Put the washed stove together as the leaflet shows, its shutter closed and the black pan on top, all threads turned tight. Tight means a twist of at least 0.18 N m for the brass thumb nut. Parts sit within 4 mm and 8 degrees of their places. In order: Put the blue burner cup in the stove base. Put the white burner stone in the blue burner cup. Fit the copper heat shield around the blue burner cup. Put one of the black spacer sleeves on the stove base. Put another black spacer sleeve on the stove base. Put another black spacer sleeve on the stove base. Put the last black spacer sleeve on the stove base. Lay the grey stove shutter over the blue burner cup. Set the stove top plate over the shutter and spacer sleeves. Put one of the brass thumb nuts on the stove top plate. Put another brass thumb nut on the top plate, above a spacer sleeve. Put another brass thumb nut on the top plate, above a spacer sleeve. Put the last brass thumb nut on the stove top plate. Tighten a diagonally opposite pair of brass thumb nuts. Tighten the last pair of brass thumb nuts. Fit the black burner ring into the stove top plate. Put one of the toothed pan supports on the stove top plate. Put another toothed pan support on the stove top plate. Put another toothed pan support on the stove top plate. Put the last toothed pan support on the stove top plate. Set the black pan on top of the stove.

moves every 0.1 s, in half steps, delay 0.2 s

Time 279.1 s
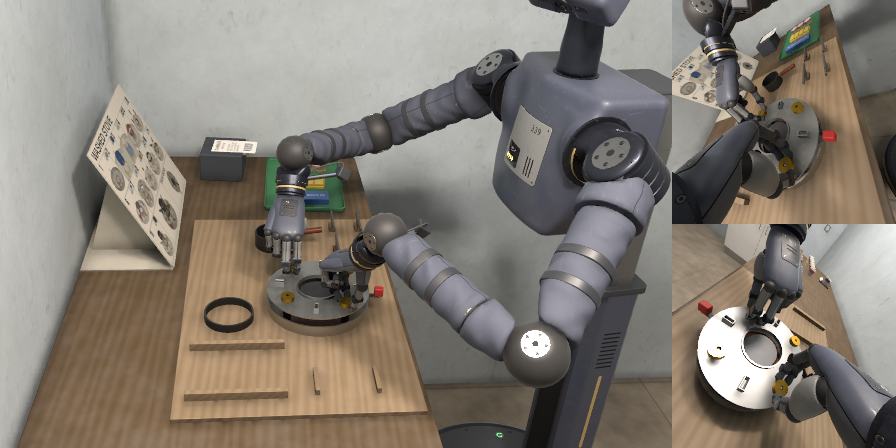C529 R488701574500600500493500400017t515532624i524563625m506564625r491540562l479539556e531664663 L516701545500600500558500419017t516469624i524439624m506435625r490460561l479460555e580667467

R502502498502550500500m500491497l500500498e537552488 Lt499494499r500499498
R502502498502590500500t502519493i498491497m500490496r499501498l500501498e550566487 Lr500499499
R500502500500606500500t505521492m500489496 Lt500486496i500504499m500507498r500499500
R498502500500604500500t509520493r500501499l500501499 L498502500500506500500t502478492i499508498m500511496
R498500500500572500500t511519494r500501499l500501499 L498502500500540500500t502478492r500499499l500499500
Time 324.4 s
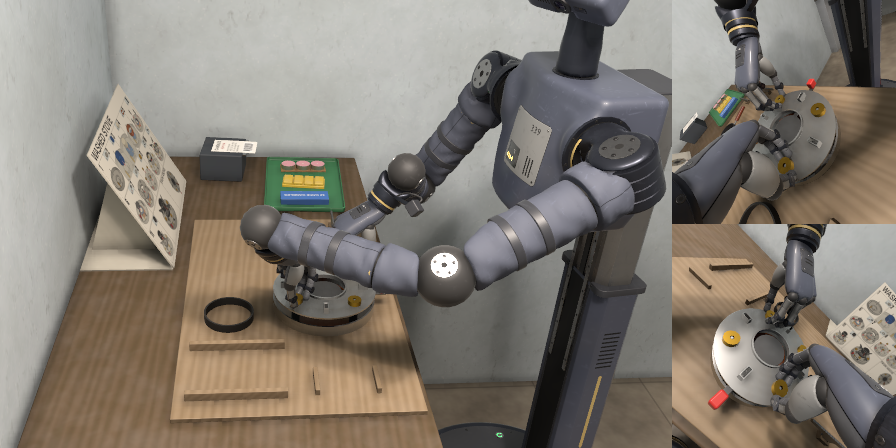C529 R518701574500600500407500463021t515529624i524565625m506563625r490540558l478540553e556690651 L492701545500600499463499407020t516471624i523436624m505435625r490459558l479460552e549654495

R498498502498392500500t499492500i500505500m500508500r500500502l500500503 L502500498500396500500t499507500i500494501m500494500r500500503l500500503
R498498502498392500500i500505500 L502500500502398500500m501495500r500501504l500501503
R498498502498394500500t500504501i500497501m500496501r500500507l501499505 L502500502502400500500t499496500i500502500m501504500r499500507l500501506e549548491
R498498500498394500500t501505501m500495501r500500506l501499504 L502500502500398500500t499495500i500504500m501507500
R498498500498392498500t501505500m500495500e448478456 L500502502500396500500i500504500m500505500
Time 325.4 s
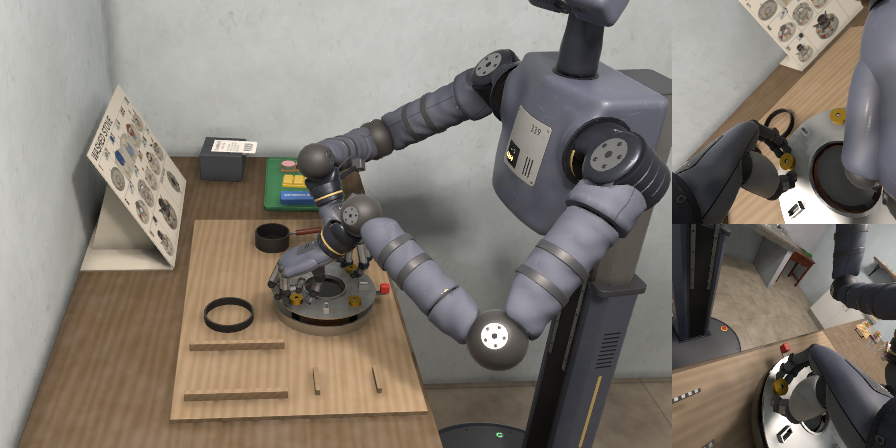C529 R517701574500600500566500425021t515529624i524566625m506566625r490540565l479539559e532667660 L493701545500600501599500489027t515471624i523430625m507429625r490460566l479461559e571677487

R502500502500608502500t502514496m500493498r500500497l501501498 L502498498500604500500t501485495i499509498m499509497
R502500500498606502500r500500497l500500498e553526534 L500500498500604498500r500500497l501500497
R502498500498604500500r500500497l500500498 L498498500502602498500t501488496i499508498m500508497r500500497
R500500498500606500500r500500497l500500498 L500498500502602500500m500508498l501499498
R500500498500608500500t503513496m499494498l500501498 L500498500502604500500r500500497l500500498
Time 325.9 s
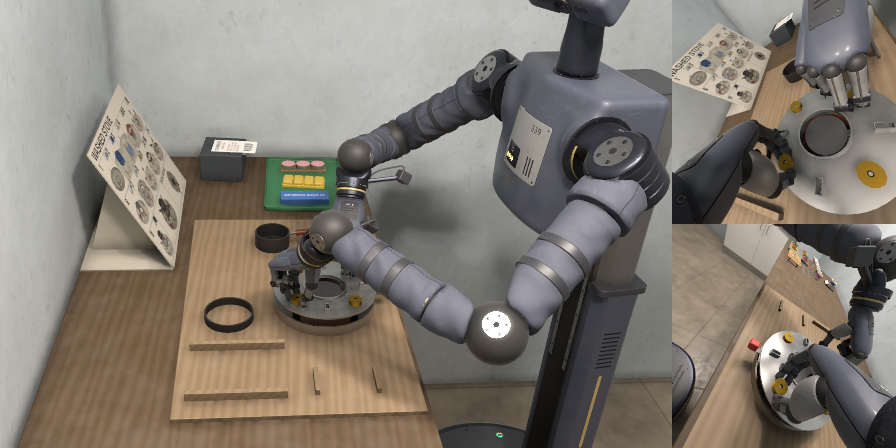C529 R517701575500600500478500402018t514531623i524564625m506564625r490540561l479540555e543671671 L493701544500600499553499415018t516467623i524434625m506433625r490460563l479461557e568667478

R500498498500608500500t502512496i499494498m499496498r500501498l500501498 L500498500502606500500l500500498
R500500496502608500500t502511497l500501498 L500498502500606500500t501489497i500505499m500506498r500499497l500500498
R500500496502608502500i499495499m500497499r500501498 L500498502500604500500t501486496i500506499m500507498l500499498
R500498498502604502500t503514496r499501499l500501499 L500498502500600500500m500506498r500499498l500499498
R500498498502568500500t503515496r499501499 L502498502500564500500t501484495m500506498r500499498
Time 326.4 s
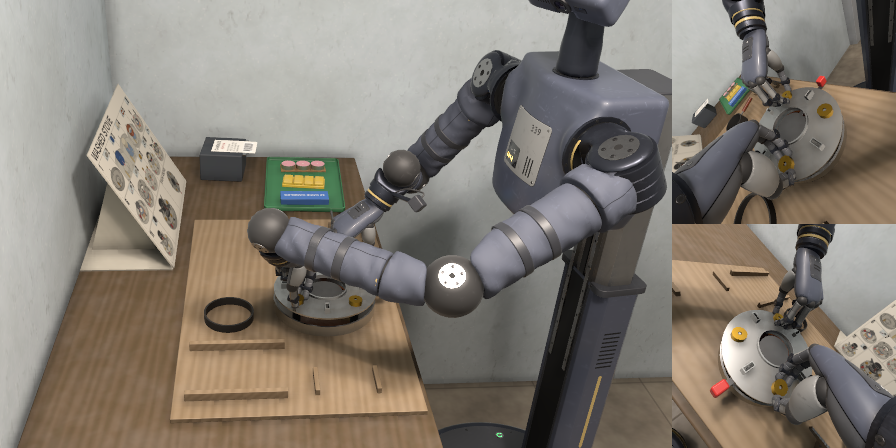C529 R518701575501600500405500468018t514529624i524563625m506562624r490541557l478541552e553686657 L492701544500600500458500409018t516468624i523436625m506435625r490459559l479460553e552656491

R500498496502526500500t503513497r499502499 L502498502498524498500t500486496i499504499l500499499
R500498496502504500500t504512497i499497499 Lt500488496i499503499m500504498r500499499l500499499
Rt504511497m500497499 Lt500489497m500504499r500499499
R498500498502494500500t503508498i499498499m500498499 L502498502500494502500t500491497i500502499m500503499
R498500498502458500500t501503500i500499500m500499500 L502500502500460502500t500496499i500501500m500501500
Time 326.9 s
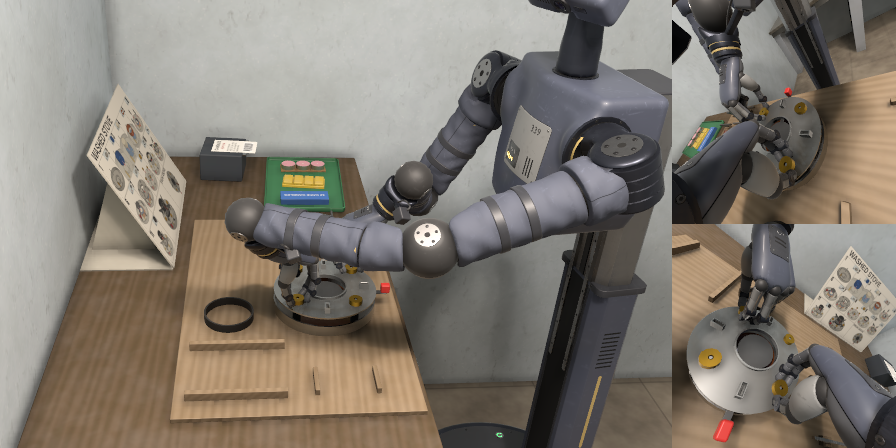C529 R518701575500600500400500509019t514530624i524563625m506563625r489543556l478542551e557693641 L492701544501600500426501432018t516469624i523437625m506436625r490458556l478458551e544648506

R498500498500416498500t499500500i500501500m500501500 L502502502500418500500t501500500i500499500m500499500r500501501
R500500500500398498500t499499500i501502500m500502500 L502500500498398500500t501501500i500497500m500498500
R500500502500394500500t499498500i500503500m500504500e469440605 L502500498498394500500t501502500i500496500m500497500e568550413
R500500502500392500500t500496499i500504500m500505500 L502500498500394502500t500504500i500495501m500496500
R502500502500394498500t501492499i500507500m500507500r500498503l500500502 L502502500502394502500t500507500i500493501m500493500r500500503l501502502
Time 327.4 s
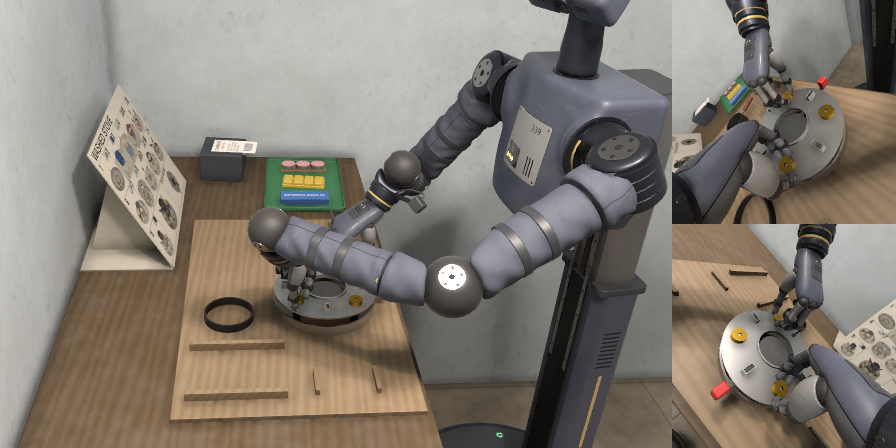C529 R518701574500600500413500450022t514527624i524565625m506565625r489543556l478542551e554687656 L492701545500600499478499402022t516472624i524435625m506434625r490459557l478458551e552657492

R500500500498396498500t501494500i500506500r500499503l501498505 L502500500502396502500i500494500m500495500r500501504l501502505
R498500500498398500500t501502501i500498501m500498501r501498510l501497508 L502500500502400500500t499497500i500503500m501503500r500501509l501502508e550542485
R498500502498398500500t501505501e456462493 L502500502500398500500e541552512
R498500502500396498500t501506500i500495500m500496500r500499505 L500500502500396500500t500495500m500505500
R498500500500394498500t500506500i500494500m500495500 L500500502500396500500t500496500i500505500m500505500l500500501
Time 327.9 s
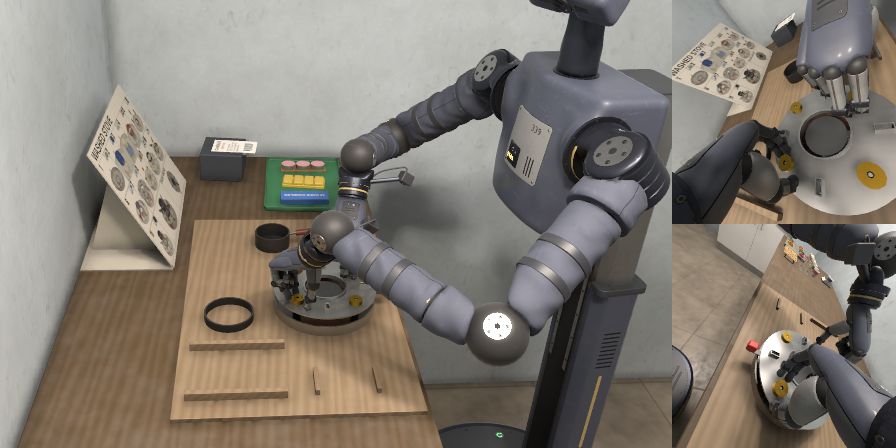C529 R518701575499600501493501400032t515523624i524570626m506570625r490541563l479539558e543670672 L493701545501600500569499428030t515475624i524431626m506430625r491460564l479461558e568668478

R498500498498400498500t500502499i500497499m500499499 L498500500500400500500i500502499m500502499r500500499
R500500498498466498500t500505499i500496499m500497499r500500499l500500499 L500500498498466500500t501493498i499504499m500505498r500500497l500499498
R500500500500548500500t501510497i499494498m500496498r500500497l500500497 L502502498498550500500t501487496i499506498m499506497l501500497
R502498502502590502500t501513496i499493498m500494498l501500497 L502500498498594500500t501487496i499507498m499506498r500500497l501500497
R502498500500600502500t501511497r500500497 L502500498500606500500t500486496i499509498m500507498r500500497l501500498
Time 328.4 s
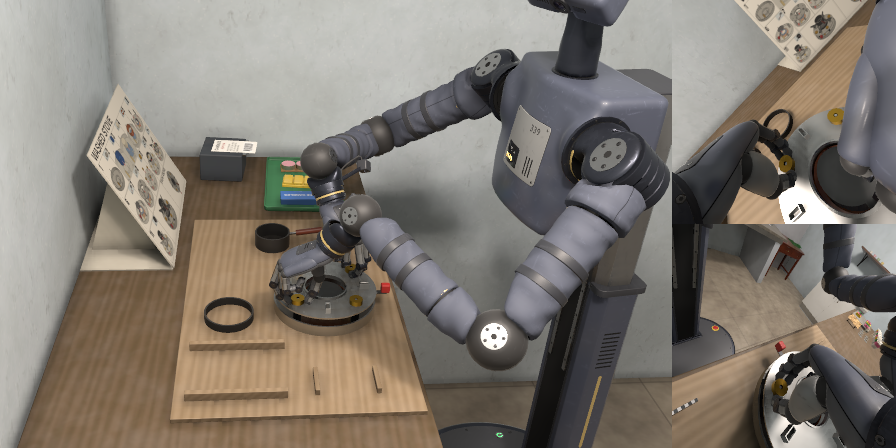C529 R517701574501600500552500415021t515529624i524564625m506565625r490540565l479539559e532666663 L493701545500600500598500480020t516470624i523435625m506434625r490460564l479461558e572677487

R500498500498602500500t502512497i499491498m500493498r500500497l501501498e547526531 L498500498500606500500l500500498
R500498500498602500500t503513497l501501498 L498498500502606500500r500500497l500500498
R502498498500600500500t503514496i498491497r500500497l500500498 L498498500502606498500t499488496l500500498
R500500498500600500500t503512497i498492498m500495498l500500498 L498498500500606498500t499489496i499506498m500506498r499500497l500499498
R500500498500602500500t503509497i498494498m500496498r500501497l500500498 L500498502500604500500t499490497m500505498l500499498
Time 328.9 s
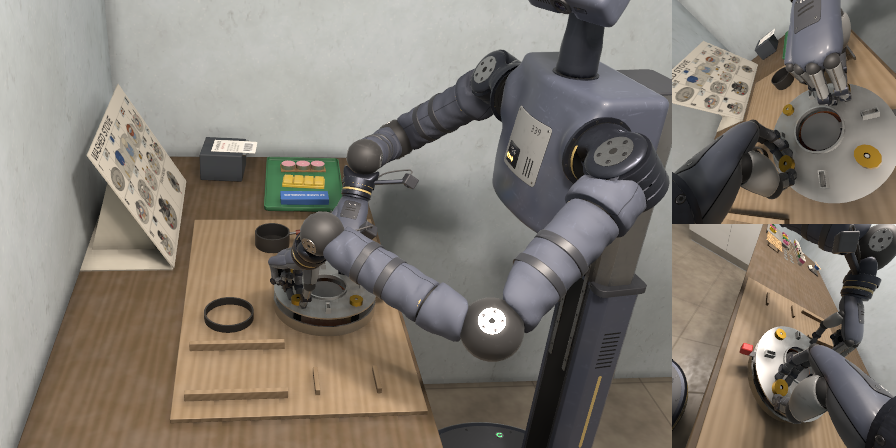C529 R518701575500600500461500408017t514531624i525563625m506563624r490540561l479540555e544672673 L493701545500600499538499407017t516468624i524437625m506435625r491460560l479461555e566666479

R500498498502602500500t503508498i499495499m500497499l500501498 L500498502502604500500i499505498r500499498l500499498
R500500498502602500500t502507499i499496499m500498500r500501498 L500498502502606500500t499489497
R500498498502596500500t502506499m500499500 L500498502500600500500t499490497i499504499m500504499r500499499
R502498498502532500500t501503499i500499499 L500498502500534500500t500496499i500502500m500501500
R500500498502450500500t500500499i500501500m500500499r500500501l500499501 L502498502498450500500t500501500i500499500m500499500r500501501l500500501
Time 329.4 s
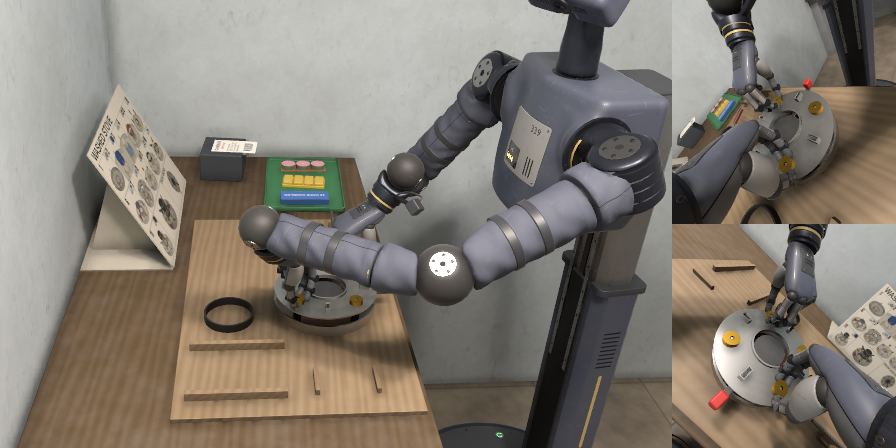C529 R518701575500600499402500480018t514529624i524562625m506562625r490541557l479541552e553687655 L492701545500600500443500418018t516469624i524437625m506436624r490459557l479459552e549654496

R500500500502408500500t500499499i500503500m500502499 L504498500498406500500t500501500i500498500m500498500
R500500500502398500500t499498500i500504501m500504500 L502500498500394500500t501502500i500497500m500497500
R500500502500396500500t499497500i500505500m500504500 L500500498500394500500t500504500i500496500m500496500
R500500502500398500500t499493500i500508500m500507501r500500502l501500502 L500500500500396500500t500507500i500493500m500493500r500500502l501501502
R498500502500400500500t500495500m500506501r500498503l501500504 L502500500502398500500t500506500i500493500m500493500l500501504
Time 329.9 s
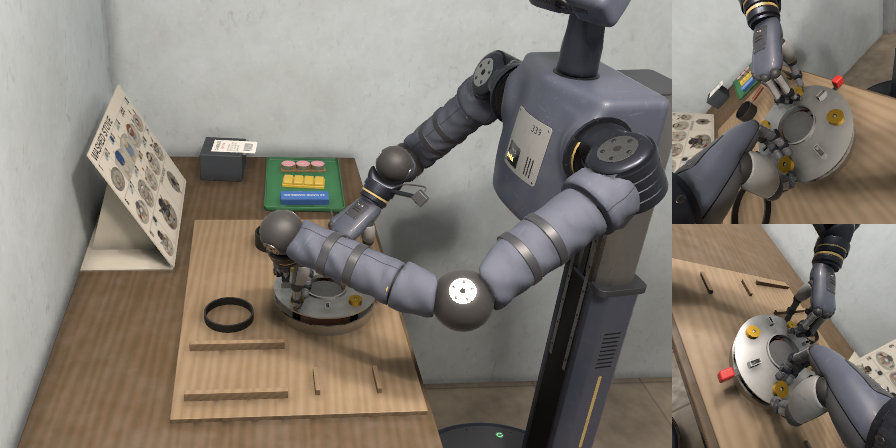C529 R518701574500600501427500431025t515526624i524566626m506566624r490541558l478540553e550682663 L492701545500600499497499400024t516472624i524435625m506432625r490460558l478459553e555660488

R498500502498400498500t500502501i500498500m501500501r500499508l500499506 L502500500502398500500t500499500i500501500m501501500r500500508l500501507
R498500502498402498500t500505500m501496500 L502500500500400500500t500495500m500509500
R496500502498402498500t500506500i500495500m500495500l500500503 L502500502500400500500m500510500
R498500500500402498500t500505500i500495500m500495500 L500502502500398500500i500499500m500499500
R498498498500402500500t500504500 L498502500500398500500t499497500
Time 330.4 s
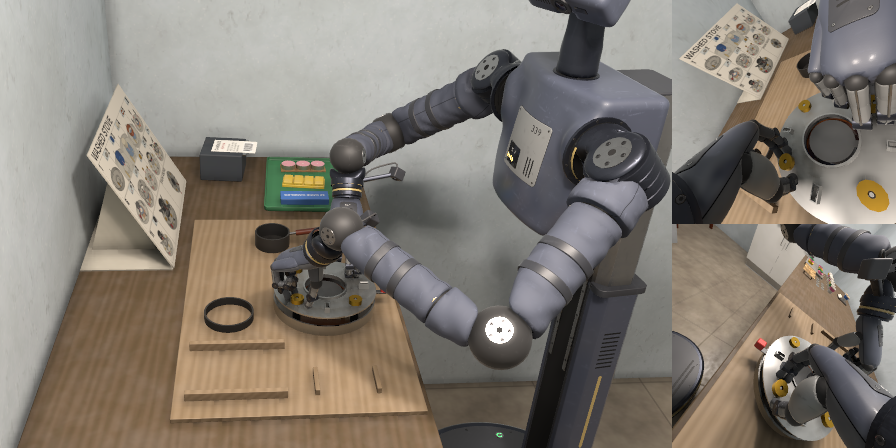C529 R518701575500600501513501401028t515525624i524568625m507568625r490540566l478539559e540667672 L493701545500600500580500440028t516474624i524431625m506431626r490460566l478461560e569669479

R500498498498452500500t500502500i500499500m500499500r500500499 L500500500500452500500
R500500500500536500500t501507498i499496499m500497499r500501498l500500498 L500500498498536500500t500501500m500501500
R502500502500586500500t501513496i499494498m499494498r500500497l501500497 L500500498498586500500t501497499i499503500m500505499r500500499l501500499
R502498502500596500500t502513496i499493498r500500497 L502498498500600500500t500499500i500503500m500504500
R502500500500596500500i499492498m500494498r500500497l501501497e545520535 L500498498500602500500i500504500m500505500
